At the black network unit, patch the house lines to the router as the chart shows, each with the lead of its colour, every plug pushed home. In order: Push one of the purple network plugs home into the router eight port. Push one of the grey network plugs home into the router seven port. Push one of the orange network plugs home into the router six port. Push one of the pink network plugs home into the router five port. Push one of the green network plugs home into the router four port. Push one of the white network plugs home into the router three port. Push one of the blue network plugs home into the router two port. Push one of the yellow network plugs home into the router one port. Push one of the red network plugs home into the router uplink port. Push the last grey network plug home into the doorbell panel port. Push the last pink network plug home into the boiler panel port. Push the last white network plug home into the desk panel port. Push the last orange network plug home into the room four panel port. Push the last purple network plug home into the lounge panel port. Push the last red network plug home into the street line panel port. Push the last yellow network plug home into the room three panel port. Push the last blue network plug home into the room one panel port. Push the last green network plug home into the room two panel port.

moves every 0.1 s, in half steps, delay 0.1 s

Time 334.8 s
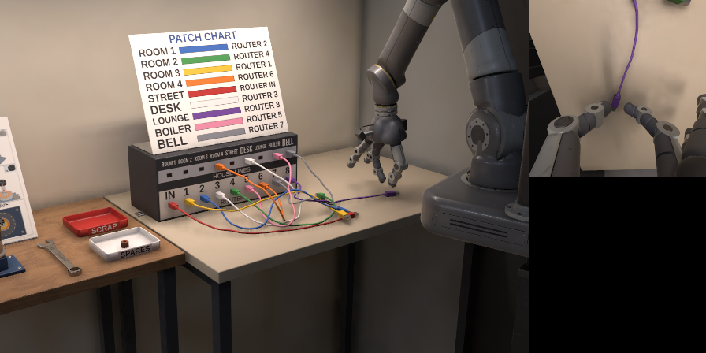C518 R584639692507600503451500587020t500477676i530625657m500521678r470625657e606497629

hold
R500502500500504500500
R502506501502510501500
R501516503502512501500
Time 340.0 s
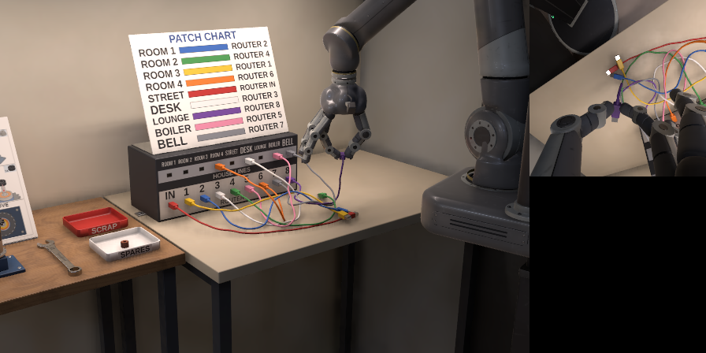C518 R547612658502600509400502493008t500482675i530594676m500513677r470596676e611488601

R432506490499464502500
R433508498500464500500
R435510505500464500500
R438512515499464502500
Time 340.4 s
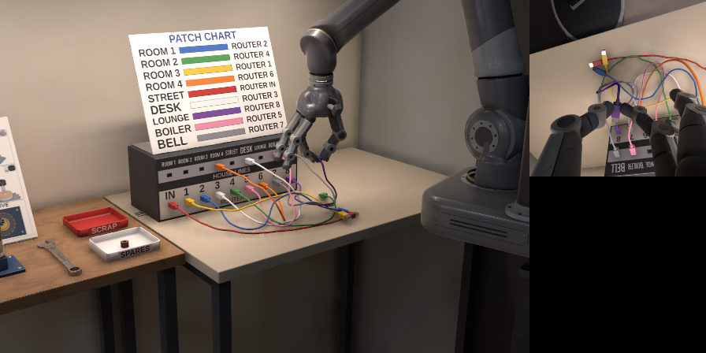C518 R531613656500600509406503465008t500482675i530594676m500513677r470596676e605490608

R444514523499464502500
R449514531502466501500
R452514536502468501500
R453514539499474502500
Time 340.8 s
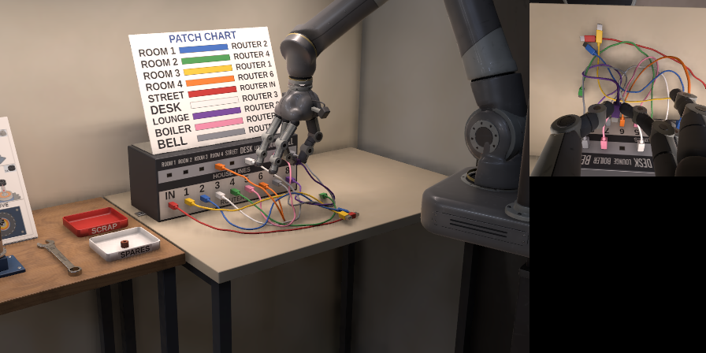C518 R519616662497600508419503441008t500482675i530594676m500513677r470596676e597494617

R452516547499482502500e470530551
R448516554e466536552
R451512551e464534543
R461506540e473526529
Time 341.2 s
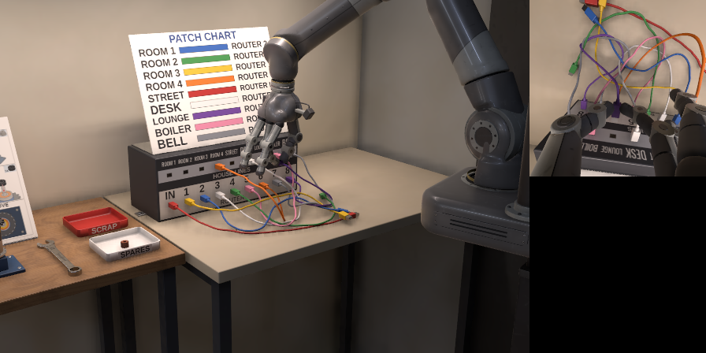C518 R508620673496600507426502433008t500482675i530594676m500513677r470596676e589501628

R476500528e483516518
R489498515502500501500e493508508
R496498507
hold
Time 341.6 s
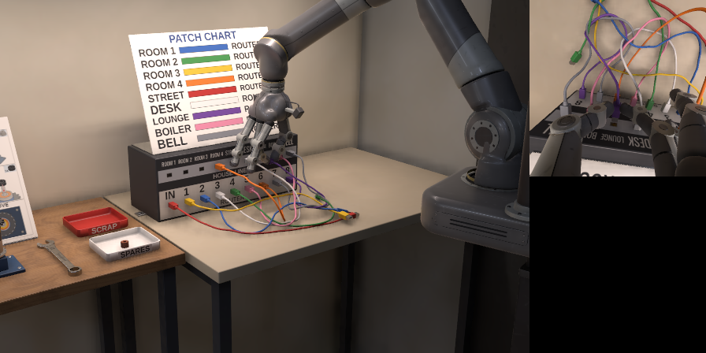C518 R503620678496600508426503433008t500482675i530594676m500513677r470596676e584506633

hold
hold
hold
R499500502
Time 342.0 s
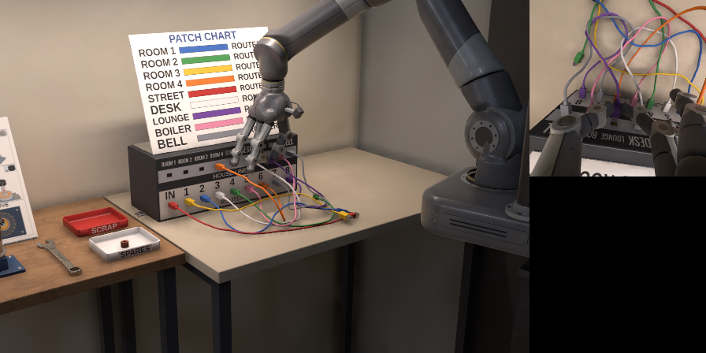C518 R503620678496600508426503433008t500482675i530594676m500513677r470596676e584506633

R496500505
R496500507
R496500505
R496500505
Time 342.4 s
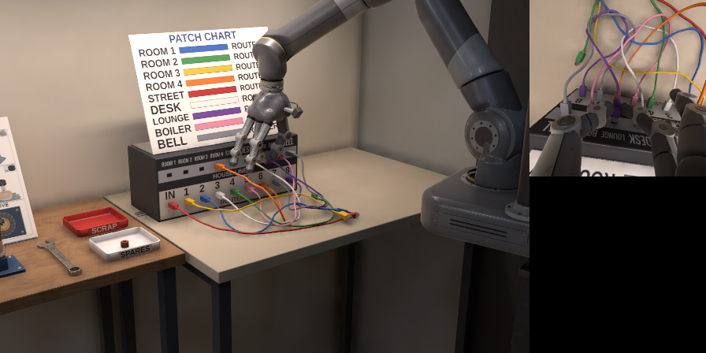C518 R503620679496600508426503433008t500482675i530594676m500513677r470596676e584506634

R496500505
R496500505
R498500506503498503500
R497500508503496503500
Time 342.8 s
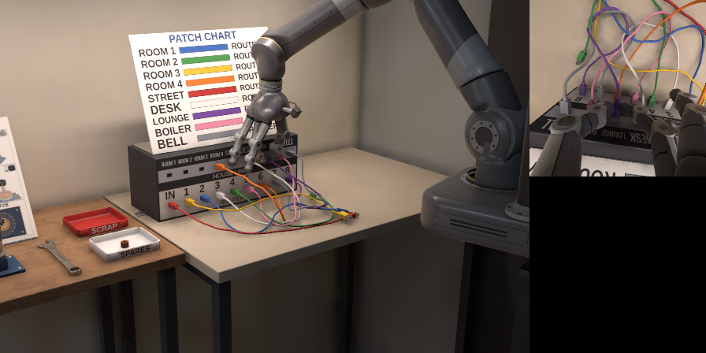C518 R502620680496600508426503432008t500482675i530594676m500513677r470596676e583507635

R495500509503496503500
R494500513503496503500
R495500509
hold
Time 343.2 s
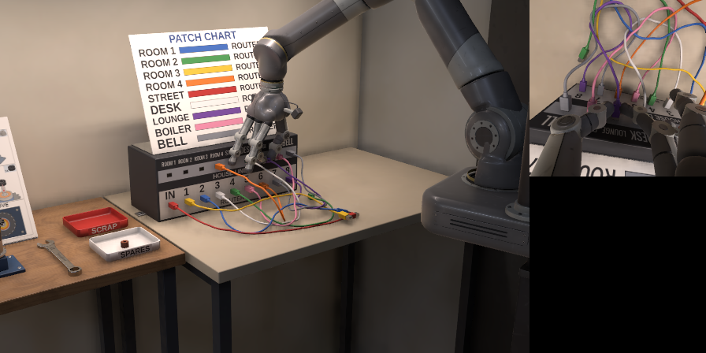C518 R502620681494599510428503430008t500482675i530594676m500513677r470596676e584507635

R496500505502500501500
hold
hold
hold
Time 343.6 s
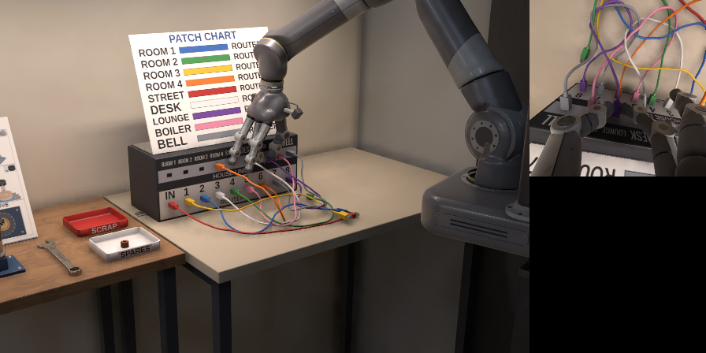C518 R502620681494599511428503430008t500482675i530594676m500513677r470596676e584507634

R499500502500500500500
hold
hold
hold
